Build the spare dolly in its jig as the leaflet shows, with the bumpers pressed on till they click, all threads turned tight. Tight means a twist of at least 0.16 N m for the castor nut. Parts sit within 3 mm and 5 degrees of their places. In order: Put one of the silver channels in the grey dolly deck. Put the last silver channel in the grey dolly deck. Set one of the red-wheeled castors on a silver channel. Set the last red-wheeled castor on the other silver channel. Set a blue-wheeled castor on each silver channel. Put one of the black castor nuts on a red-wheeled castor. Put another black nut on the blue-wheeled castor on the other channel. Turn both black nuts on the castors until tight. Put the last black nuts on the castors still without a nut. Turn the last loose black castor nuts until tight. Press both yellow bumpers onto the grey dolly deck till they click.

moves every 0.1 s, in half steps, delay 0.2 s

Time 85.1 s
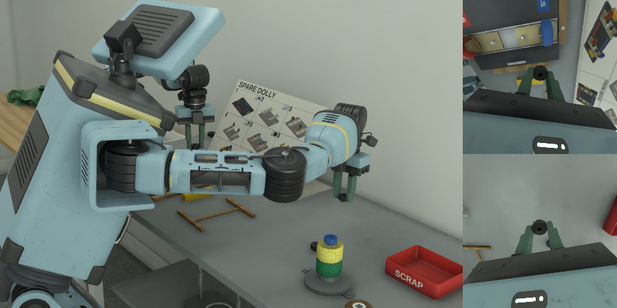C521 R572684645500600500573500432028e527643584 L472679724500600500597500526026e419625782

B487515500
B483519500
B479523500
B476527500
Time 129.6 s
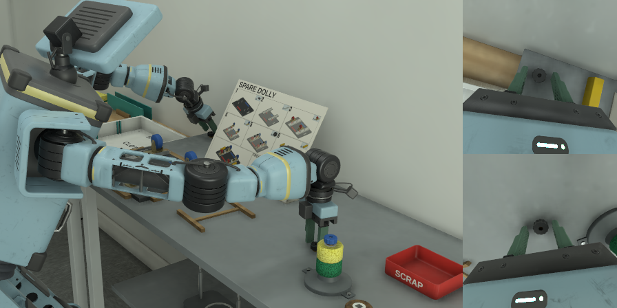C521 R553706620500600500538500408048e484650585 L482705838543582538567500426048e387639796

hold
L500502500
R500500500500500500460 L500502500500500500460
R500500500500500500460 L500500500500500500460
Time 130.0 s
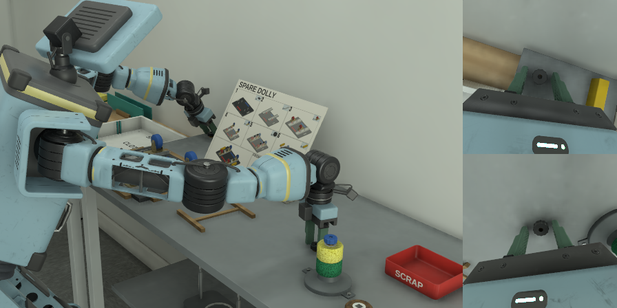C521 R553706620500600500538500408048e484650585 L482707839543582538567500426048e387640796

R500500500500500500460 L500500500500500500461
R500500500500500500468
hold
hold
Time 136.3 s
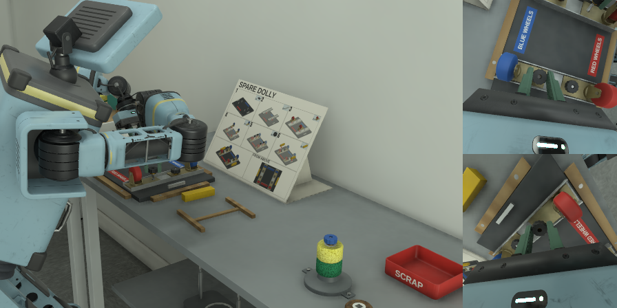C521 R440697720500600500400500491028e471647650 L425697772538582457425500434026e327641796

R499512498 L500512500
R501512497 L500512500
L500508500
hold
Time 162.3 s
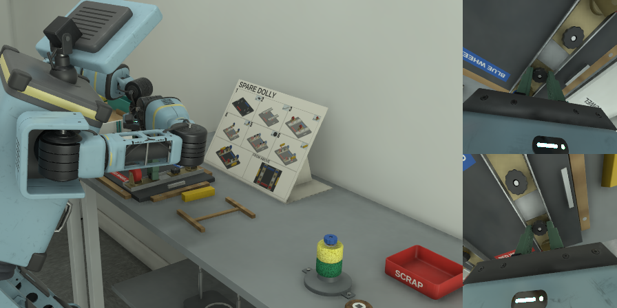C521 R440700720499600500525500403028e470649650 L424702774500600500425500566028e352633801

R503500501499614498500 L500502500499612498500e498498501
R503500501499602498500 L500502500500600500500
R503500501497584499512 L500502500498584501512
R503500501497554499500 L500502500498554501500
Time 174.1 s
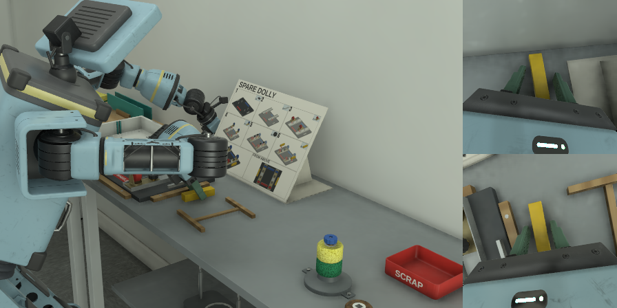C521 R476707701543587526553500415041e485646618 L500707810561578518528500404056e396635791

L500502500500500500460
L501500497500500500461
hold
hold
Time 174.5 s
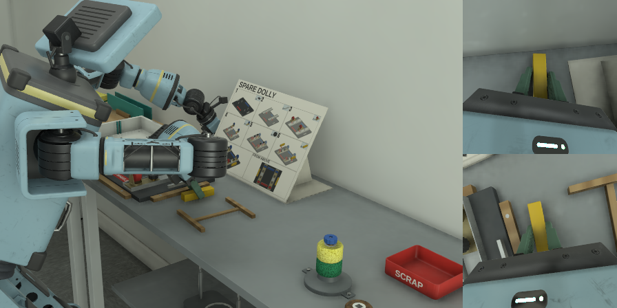C521 R476707701543587527553500415023e485646618 L500707811561577518528500404024e396635792

hold
hold
R502490499 L500488500
R503474501 L497472499
R503448514 L479452495500498500500
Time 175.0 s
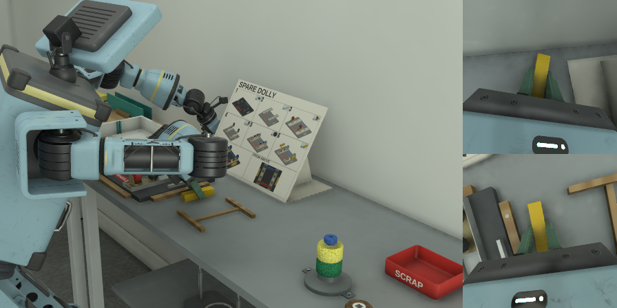C521 R476706701543587526553500415023e485645618 L500707810561577518528500404023e395635792

R505432528 L453440490498496501500e443470524
R508428548 L423438483498492501500
R510438565e487462548 L397448478500486500500
R511452562 L387456473500484500500e384492528
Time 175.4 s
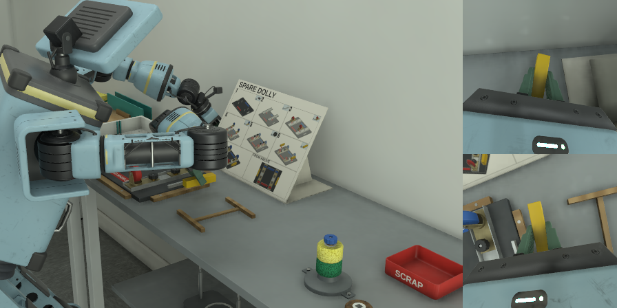C521 R477693707542587526553500415023e484639622 L491695808560578520532500405023e383628796

R510466552 L384462472499484503500e384512522
R506478538 L383466475499484503500e387522514
R504482526 L385466474500484500500e392518504
R504490516 L391472474500484500500
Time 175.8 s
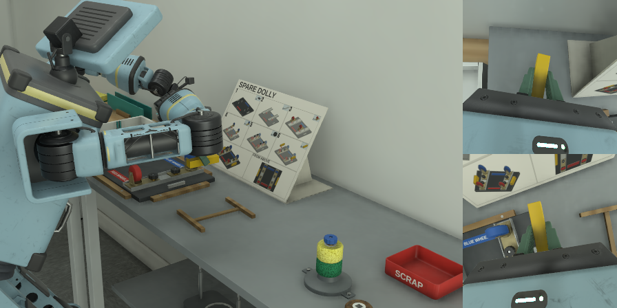C521 R479685719543587526553500415023e481634632 L466686803557578527543500410023e359629801

R503496507 L401476477499484503500
L418480483499484503500
L435484487501486502500
L454490492500488500500
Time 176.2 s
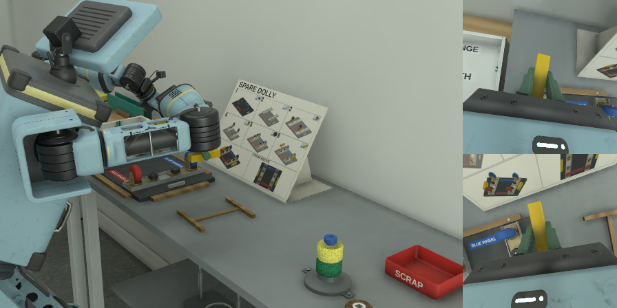C521 R480684721543586526553500415023e480634633 L444680798553578534554500416023e340635800

R500500500 L468494495500490500500
L481496497
L490498497
hold
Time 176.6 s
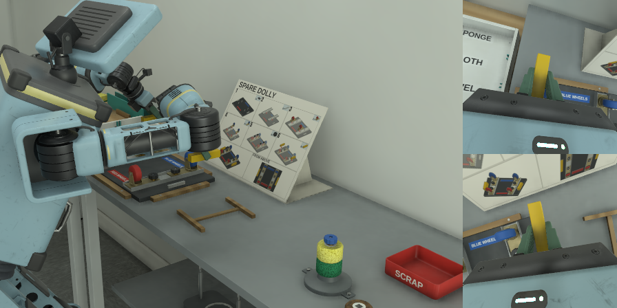C521 R480684721543586526553500415023e480634633 L436678797551577538559500420023e334637798

hold
L500500500
hold
B499500500
L500500500500498500500 B492495500
B480487500
L496494495500500500500 B468479500
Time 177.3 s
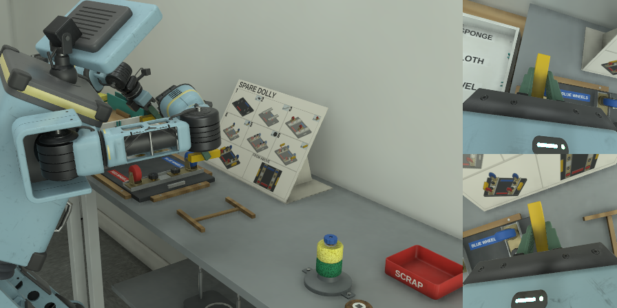C521 R480684721543587526553500415023e479634632 L436678797551578537559500420023e333637797

L494492491 B460474500
B458473500
B463476500
B474483500
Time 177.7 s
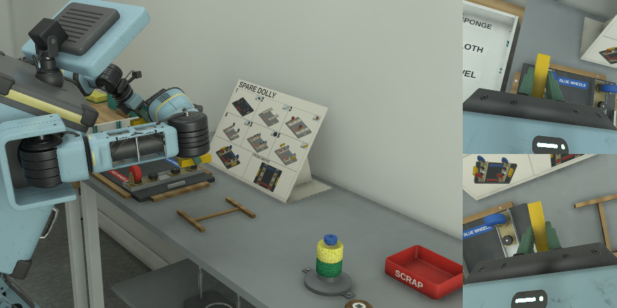C521 R470684706543586526553500415023e468634617 L426678782551578538560500420023e322637782

B488492500
hold
hold
hold
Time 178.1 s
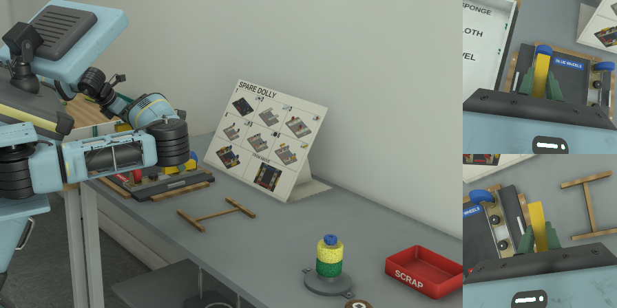C521 R463683696543586527553500415023e463634610 L419677772551577538560500420023e317637775

hold
hold
hold
hold
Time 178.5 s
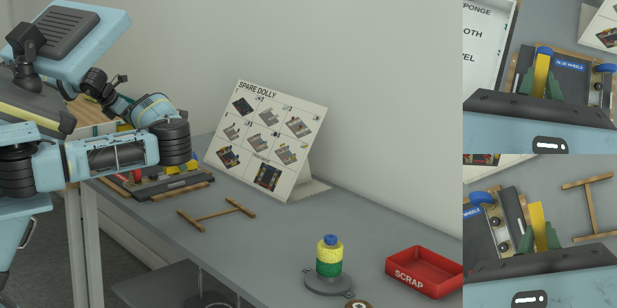C521 R463684697543586526553500415023e464634610 L420678774551578537560500420023e317637775

R501508508500498500500 L494506507
R502518516500496500500 L484512515
R504528526500492500500 L473524530
R506534532500490500500 L464534544
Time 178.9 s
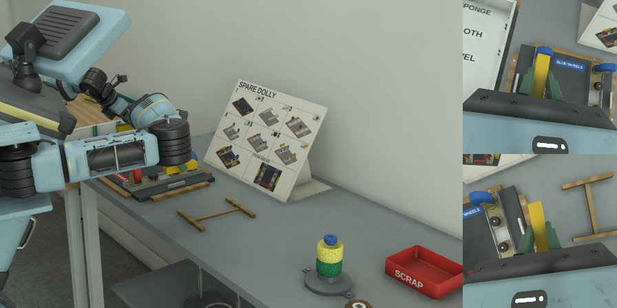C521 R464685699543587527553500415023e463635611 L419679774550578537560500420023e315639774

R505530528500492500500 L456542552
R504522520500494500500 L455542550
R503510512500494500500 L461534543
R502504506 L468526534
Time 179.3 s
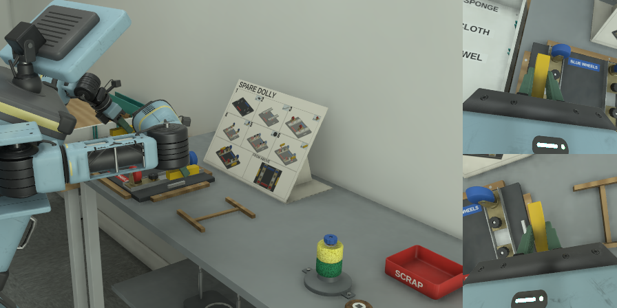C521 R465691705541587529558500419023e462639615 L411687784550578537560500420023e304645770

L477520524e477520485
L485514517e486514491
L492508512
hold
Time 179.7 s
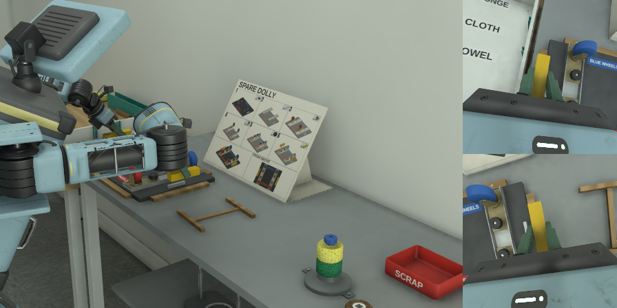C521 R465692706540587530560499420023e461639615 L404692791551578537560500420023e299648767

R500500500 L498500501
hold
L500500500
hold
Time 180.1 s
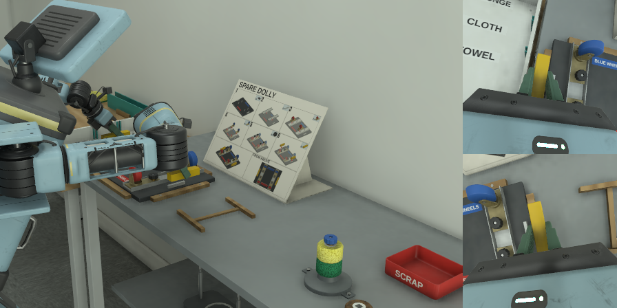C521 R465692706540587530560500420023e461639615 L403693792550578538560500420023e298648766

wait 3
R495502504 L504502494
R489504511 L509504486
R482506520 L517508476
R478508526 L521510470501500502500
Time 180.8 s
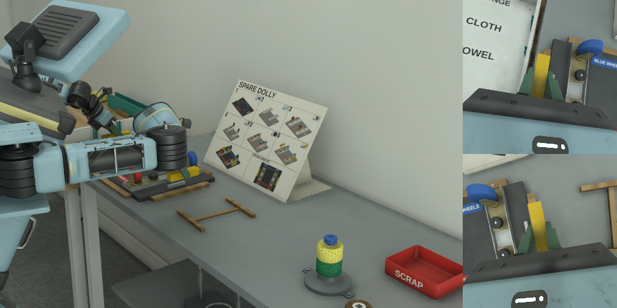C521 R464693707540587530560500420023e461639617 L404693791550578537560500420023e299648767

R480512525 L521514470
R483514522502498499500 L516516474
R488516513 L511518485
R494516507 L505518491
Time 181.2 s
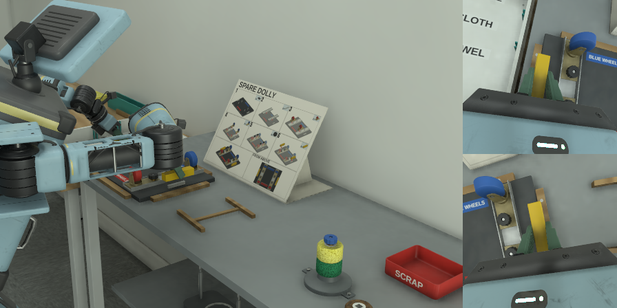C521 R460696712540587530560500420023e458641622 L408696785550578538560501420023e304645770

R497516503 L501518497
R498516501 L500516500
R499514498 L500514500
R500514500 L500512500
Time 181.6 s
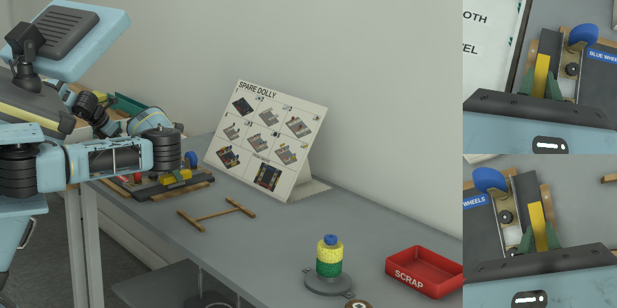C521 R459699713540586530561500420023e457643623 L409700784550578538560501420023e305644771

R500514500 L500514500
R500514500 L500516500
L500510500
hold
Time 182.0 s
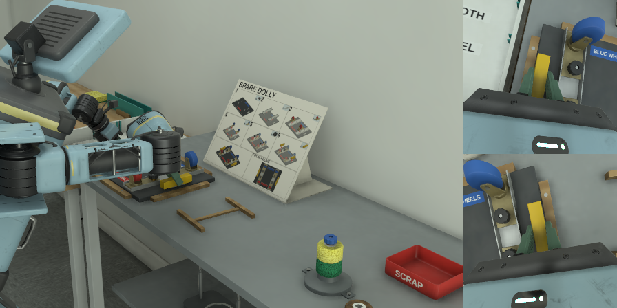C521 R459702713540586531561500420023e457645623 L409703783550578538560501420023e306644771

hold
R500506500 L501508502
R500512500 L501512502
R500516500 L499516503
R500522500 L499522503501500502500
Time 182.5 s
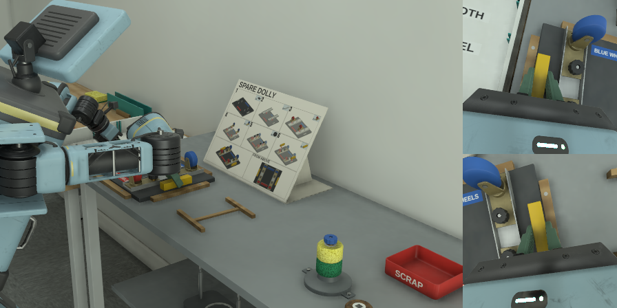C521 R459703713541586531561500420023e457646623 L409703783550578538559501420023e306644771

R500526500 L499526503
R499530498 L499530503
L499530503
hold
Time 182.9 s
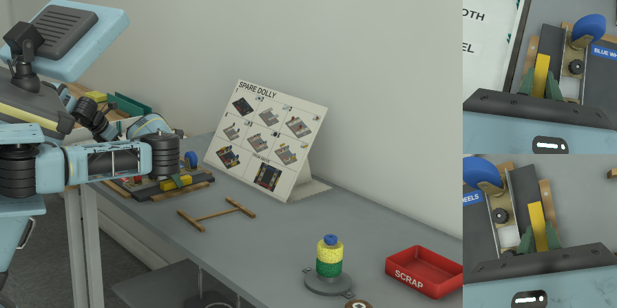C521 R459703713541586531561500420023e457646623 L409703783551577539559501419023e306644771

hold
R497520499 L499520503
R497510499 L499510503
R499502498 L499502503
R499496498 L501496502
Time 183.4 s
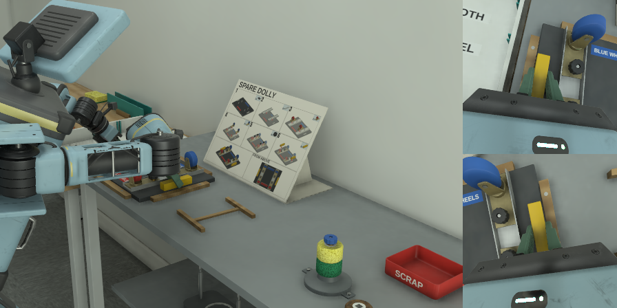C521 R459703713541586532561500420023e457646623 L409703783551577539559501419023e306644771

hold
hold
R499496498496500501513 L501496502499500503513
R499498498 L501498502
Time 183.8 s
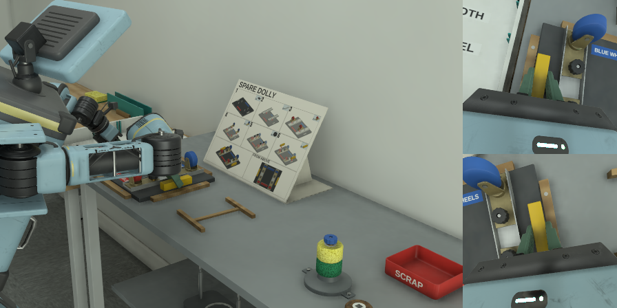C521 R459703713541586531561500421023e457646623 L409704783551577538559501419023e306644771

R500500500
R498502501 L497502499
R495488498 L495488498500500500500
R493468494 L491468495
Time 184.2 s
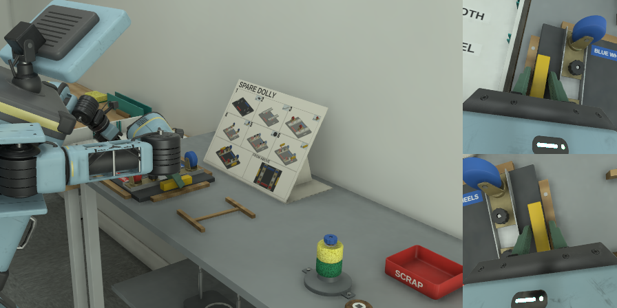C521 R459703713540586530561499420036e457645623 L409703784550578538559501419036e306644771

R487440488e507460491 L485440489
R481416484500502500514 L478420483500500500514
R476404482 L474406478
R472406479 L472406479
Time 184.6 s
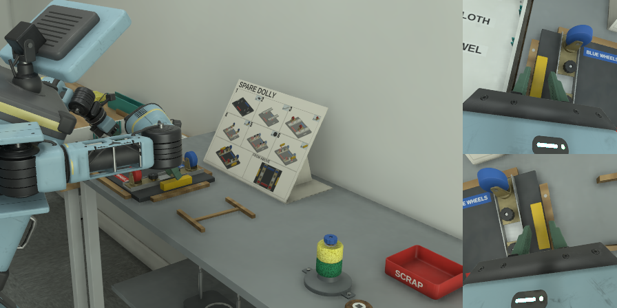C521 R456690711541586530560500420046e458638622 L406691781550578538559501420040e301645768

R475418480 L476418482
R479436485 L480436486
R485454489 L486454491
R491468493 L491468493
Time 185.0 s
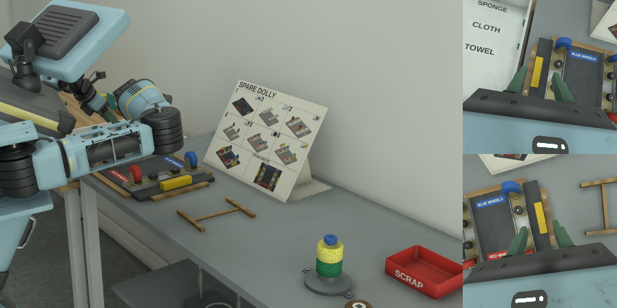C521 R451672707540586530560500420050e458628620 L401673777550578538559501420050e298646766

R494484496 L494482496
R497492497 L497492499
hold
hold
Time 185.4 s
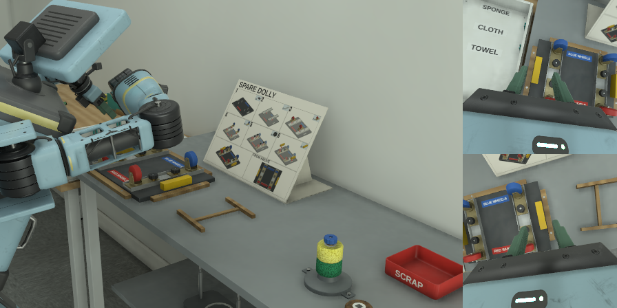C521 R449667706540586530560500420050e458626619 L399668776550578538559501420050e297646766

hold
hold
hold
hold
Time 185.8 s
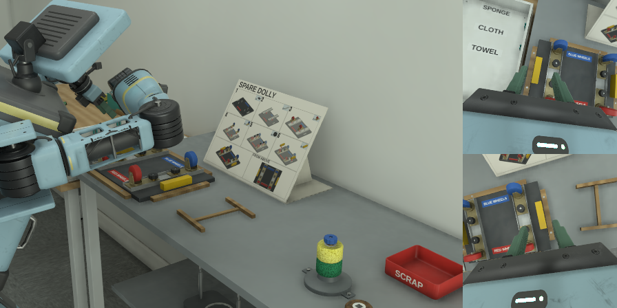C521 R449667705540586530560500420050e458626619 L399668776550578538559501420050e297646766

hold
hold
hold
hold
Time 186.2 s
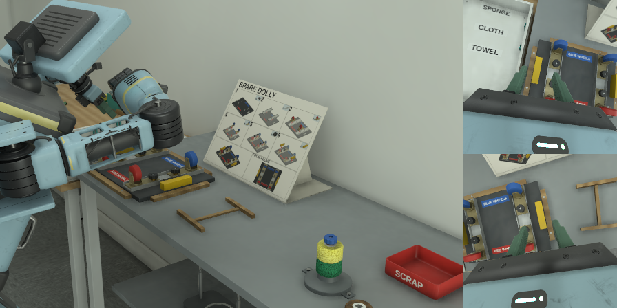C521 R449667705540586530560500420050e458626619 L399668776550578538560501420050e297646766

done
